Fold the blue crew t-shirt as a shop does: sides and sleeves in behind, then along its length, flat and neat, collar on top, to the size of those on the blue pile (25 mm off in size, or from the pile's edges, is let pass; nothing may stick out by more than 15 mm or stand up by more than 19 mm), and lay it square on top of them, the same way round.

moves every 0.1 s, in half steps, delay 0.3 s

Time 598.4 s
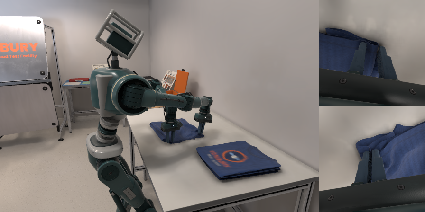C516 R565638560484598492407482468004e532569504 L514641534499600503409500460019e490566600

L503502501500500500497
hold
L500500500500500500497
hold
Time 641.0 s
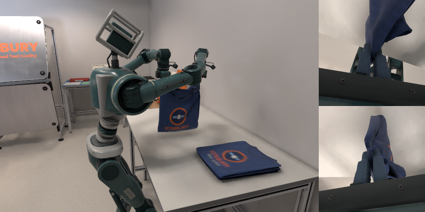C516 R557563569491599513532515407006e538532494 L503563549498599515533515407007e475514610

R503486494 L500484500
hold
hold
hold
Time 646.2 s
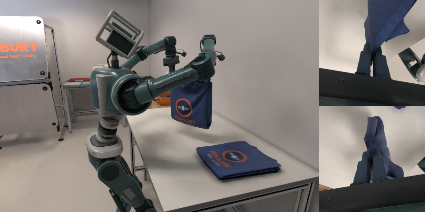C516 R565546528505599512437512423006e542520454 L519547565510599507437512423007e467512616

R497500483500514500500 L516500504500514500500
R495500484498514501500 L516500504500514500500
R494498482498514501500 L515500503500514500500
R495498484500514500500 L515500503500514500500
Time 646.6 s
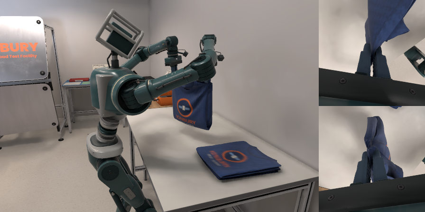C516 R564547525506599512429512431006e541520450 L523547566511599506429512430006e468513616

R495500484500514500500 L515500503500514500500
R494500485500512500500 L515500503500514500500
R494500485500512500500 L517500502500514500500
R494498485500514500500 L516500500500512500500
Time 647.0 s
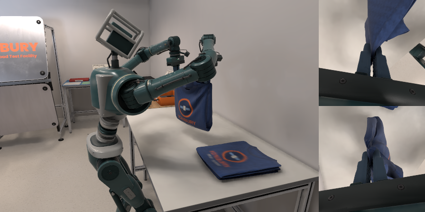C516 R563546521507599511422512439006e541520447 L526547566512599504423512438006e470514615

R494500485500514500500 L514500501499512498500
R493500488500512500500 L515498503499512498500
R492500491498512501500 L515498503500512500500
R496500493 L509500499502508499500
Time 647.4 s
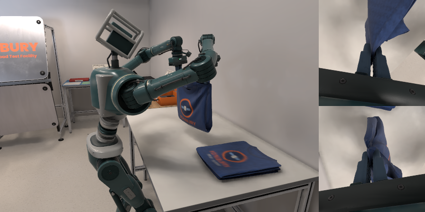C516 R562546518508599510417512445006e540520445 L529547567512599503417512445006e471515614

R498500497
hold
hold
hold
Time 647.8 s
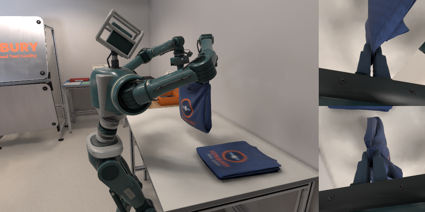C516 R561547516508599509413512452006e540520443 L532547567512599502413512451006e473516614

hold
hold
hold
hold
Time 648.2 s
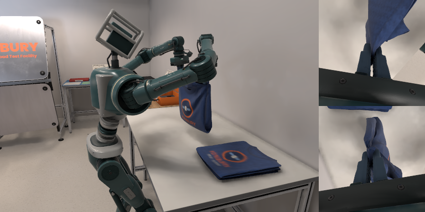C516 R560547516508599509413511452006e540520443 L532547567513599503414513451006e473516614

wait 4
B500496497
B500490493
B499484488
B499479484
B499474480
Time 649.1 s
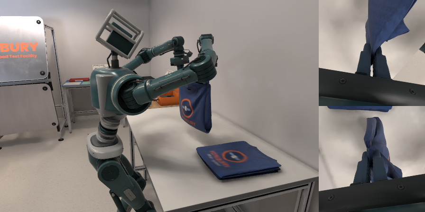C516 R561546516508599509413511452006e540520442 L532547566513599502413513452006e473516613

B499470477
B499467475
B498466474
B498465474
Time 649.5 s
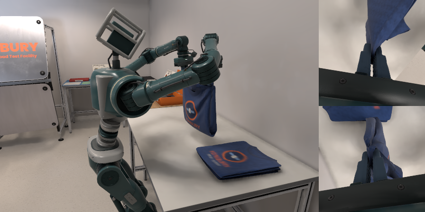C516 R564546502508599509411511456006e540520429 L538547554513599502411513456006e481516603

B498465474
B499466474
B499469476
B499472479
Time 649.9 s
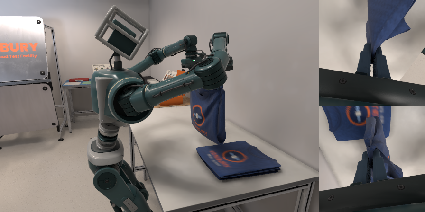C516 R569547477509599508408511463006e539520407 L547547531513599501408512463006e494516585

B499476482
B499481485
B499487490
B500493495
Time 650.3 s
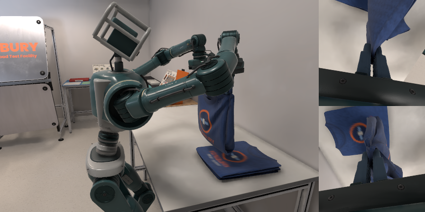C516 R571547455510599508405511470006e536520387 L553547510513599500406512469006e504516568

hold
hold
hold
hold
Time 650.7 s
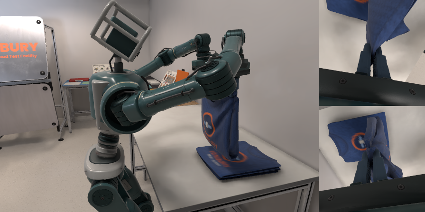C516 R572547444510599507404511473006e534520378 L556547500513599500405513473006e509516560

hold
hold
hold
hold
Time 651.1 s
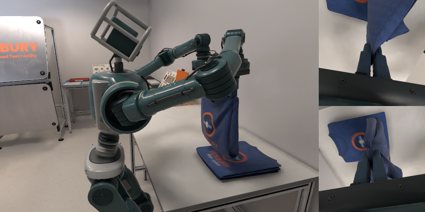C516 R572547445510599507404511473006e535520378 L556547501513599500405513473006e509516560

hold
hold
hold
hold
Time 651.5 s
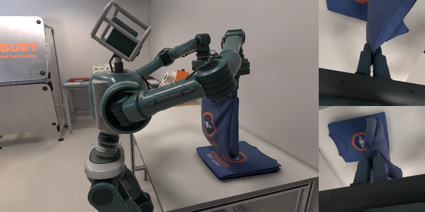C516 R572547445510599507404511473006e534520378 L556547501513599500405513473006e509516560

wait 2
R490502494 L490500494
R480502489499500503500e488494484 L481502490499500503500
R476502486e485488483 L477502488
R479504487e485490483 L477504488499500503500
R480506489499500503500 L480506489
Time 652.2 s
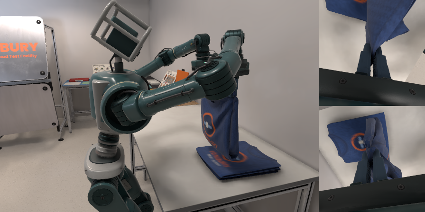C516 R570547444510599507404511473006e534520378 L554547500513599500405512473006e509516560

R480504489 L480506489499500503500
R480506489499500503500 L480506489498502504500
R481506490 L481506490
R482508492499500503500 L481506490499500503500
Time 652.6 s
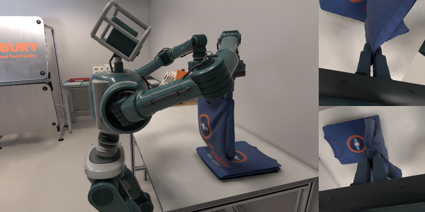C516 R565548441508599506404509473006e531519373 L549548497511599499404510472006e508516560

R483508491 L483506491499500503500
R483508491499502503500 L483508491499500503500
R483508491 L484508493499500503500
R486508492499500503500 L484508493499500503500
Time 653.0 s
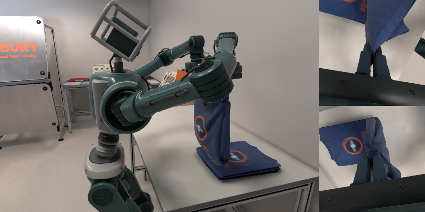C516 R561549439506600506404508472006e530520371 L545549495509600498404508472006e508516561

R487508494 L487508494
R488510495499500503500 L488510495499500503500
R488510495499500503500 L488510495
R488510495499500503500 L489510497499502503500
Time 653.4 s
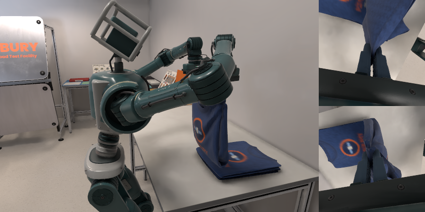C516 R558551437505600506404506473006e529521368 L542551494507600498404506472006e508516561

R489510497 L489510497
R490512499499500503500 L489512497499500503500
R491512496 L491512496
R491514496 L492514498499500503500
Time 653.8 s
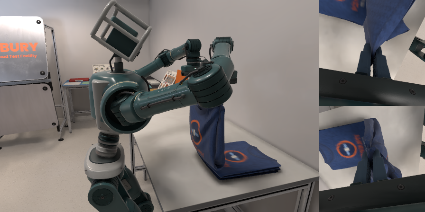C516 R556554436503600505404505473006e528522367 L540554493506600497404505473006e509517561

R491514496 L492514498
R492514498499500503500 L492516498
R492516498 L492516498
R492518498499500503500 L492516498499500503500
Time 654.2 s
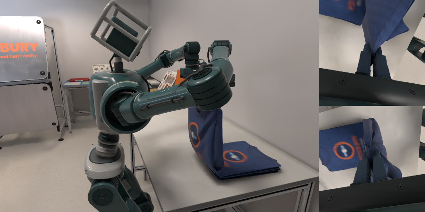C516 R554557436502600505404504472006e528523365 L538557492504600497404503472006e509518562

R492518498 L492518498
R494518497 L494518497
R495518499499500503500 L495518499499502503500
R495518499 L495520499
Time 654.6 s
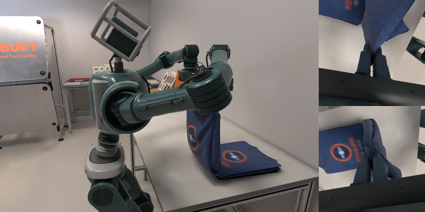C516 R552561435501600505404502472006e527525364 L536561492503600497404502472006e509520563

R496520500 L495520499
R496520500 L497520499
R497518499 L497518499
R499512498499500503500 L498512501
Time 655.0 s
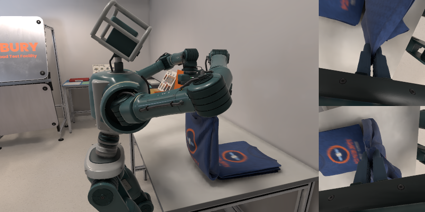C516 R551565435500600504404501472006e527527363 L535565491502600496404501473006e510523563

L500504500499500503500
L500500500
L500500500500500500500
hold
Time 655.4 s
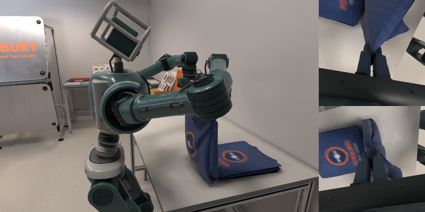C516 R550568435499600504404500472006e527528363 L534568491502600496404501473006e510524564

hold
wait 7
R506500503500502500500 L506500503
R516500507 L516500507
R519500510 L519500510
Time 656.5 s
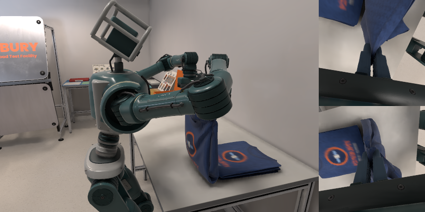C516 R550568435499600504404500472006e527528363 L534568491501600496404500473006e510524564

R518500508 L519500510
R517500506 L518500508500502500500
R518500508 L520500507
R520502507 L521500509
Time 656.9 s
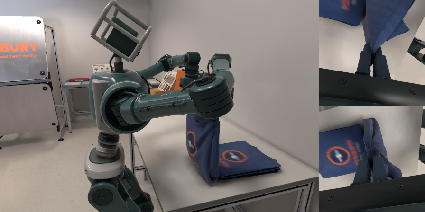C516 R553568436498600504404500473006e529528364 L537568493501600496404500473006e510525564

R520502507 L521502509
R520502507500502500500e504490511 L520502507
R518500508e504490511 L520500507
R520500507e507498512 L520500507
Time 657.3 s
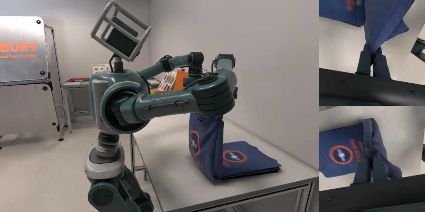C516 R558568438499600504404500473006e531528367 L542568494501600496404500473006e511526564

R522502506 L520502507e501496497
R522502506 L522504506
R520502507 L523504508
R523506508 L523506508
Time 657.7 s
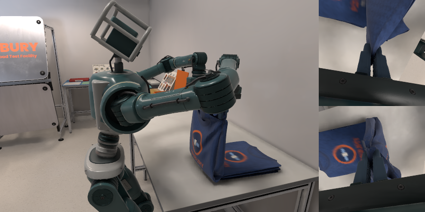C516 R562568439499600504404500473006e532527369 L546568496501600496404500473006e511526564

R525506507 L523506508
R525508507 L524506505
R524508505 L522508506
R525510507 L523510508
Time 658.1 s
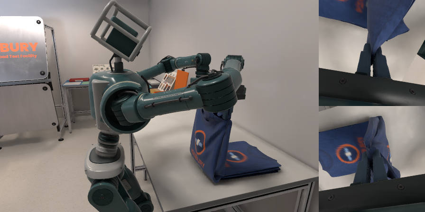C516 R567569441498600504404500473006e534527372 L551569497501600496404500473006e512527563

R523510508 L526510508
R523510508 L525510507
R524510505 L522510506
R522512506 L522512506
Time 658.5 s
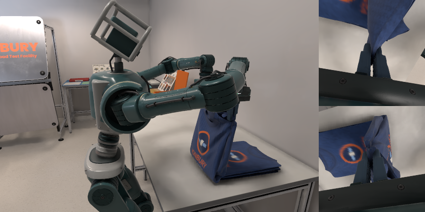C516 R572571442498600504404500473006e536528375 L556571499501600496404500473006e513528562

R522512506 L523512508
R525514507 L523514508
R523514508 L522514506
R522516506 L522516506
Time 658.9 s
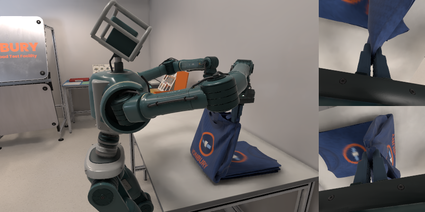C516 R577574444498600504404500473006e538529378 L562574500501600496404500473006e514530560

R522516506 L522516506
R522516506 L523516508
R522516506 L522518506502500499500
R522518506 L522518506
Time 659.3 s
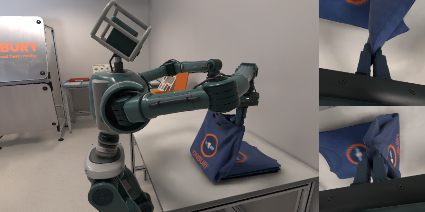C516 R582577445498600504404499473006e540530381 L566577502501600496404500473006e516532559

R520518507 L520516507
R519516505501500497500 L519516505
R519516505 L519516505
R519518505 L519516505
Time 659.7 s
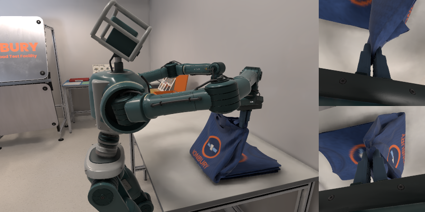C516 R587581446498600504404499473006e542532384 L571581503501600497404500473006e517534557

R519518505 L517518506501500497500
R519516505 L517518506
R516516504501500497500 L517516506501502497500
R516516504 L518516503
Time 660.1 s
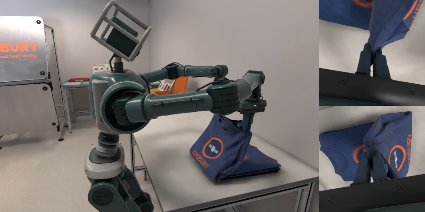C516 R591585447499600504404501473006e543534387 L576584504501600496404500473006e518536555

R516516504501502497500 L518516503501500497500
R517516506501502497500 L516516504
R516518504502500496500 L515516505500500496500
R516518504501500495500 L515516505500500496500
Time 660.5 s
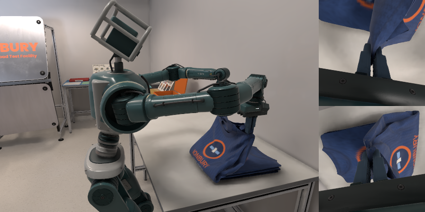C516 R595588449501600504404502473006e544536389 L579588505503600497403502474006e519538554

R515516503 L515516505501500497500
L508510502
R503502501 L503504501
hold
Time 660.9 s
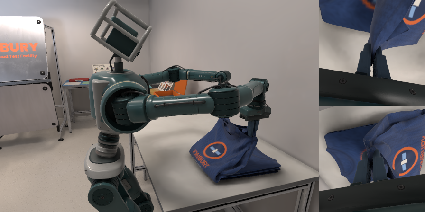C516 R599592450504600505404505473006e545538392 L583592506506600497404505473006e520540553

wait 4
R510510501501500497500 L511508503501500497500
R519518505 L519518505
R523522508501500497500 L522522506502500496500
R523522508502500496500 L523520508501500495500
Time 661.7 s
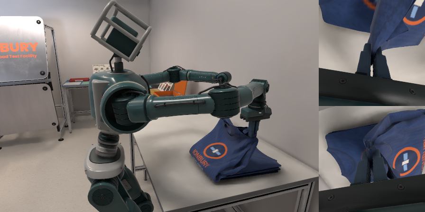C516 R599593450504600505404505474006e545539392 L584593506506600497404505473006e520540553

R521520504501500495500 L522520506501502495500
R520520507 L521520504
R520520507500502496500 L519520505501500497500
R521520504501502495500 L520520507501500495500
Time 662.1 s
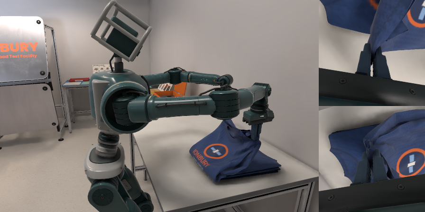C516 R604597451506600506404508473006e546541395 L588597508509600498404508473006e521542551

R519518505 L520518507501500495500
R519518505502500496500 L517518506501500495500
R519518505501500495500 L517518506501500495500
R516518504501500495500 L517518506
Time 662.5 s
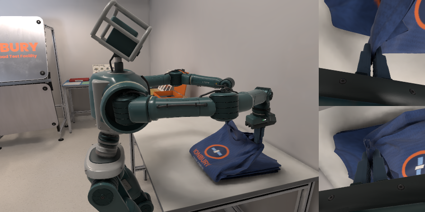C516 R608601452510599507404511474006e547543398 L593601509511599499404511474006e522545548

R516518504 L518516503500500496500
R516518504500500496500 L516516504501500495500
R517516506501502495500 L516516504
R516516504 L516516504501500495500
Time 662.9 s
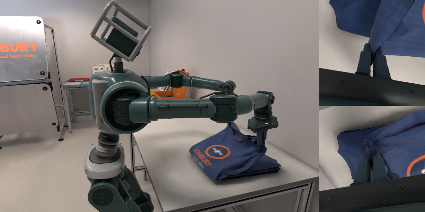C516 R612605453512599508405514474006e548546400 L596605510514599500404514474006e523547546

R516516504502500496500 L516516504
R515516505501500495500 L515516505502500496500
R516514504 L514516504501500495500
R515514503500500496500 L514514504
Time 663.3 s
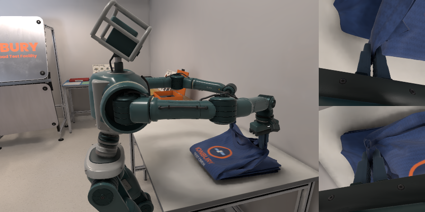C516 R616610454515599508405517474006e548549404 L600610511518598501405517474006e524550544

R514514504501500495500 L516514507500500496500
R514516504 L515514503501500495500
R514516504502500496500 L514514504
R513514506501500495500 L514514504502500496500
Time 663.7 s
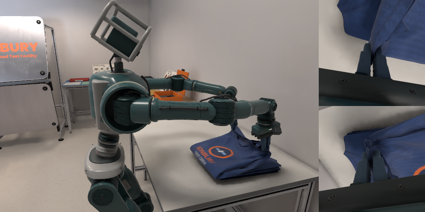C516 R619613455518598509405519474006e548551406 L603613512520598501406519473006e524552542

R513514502 L512514505501500495500
R511512503500500496500 L511512503
R506506503
R503502501 L502502499
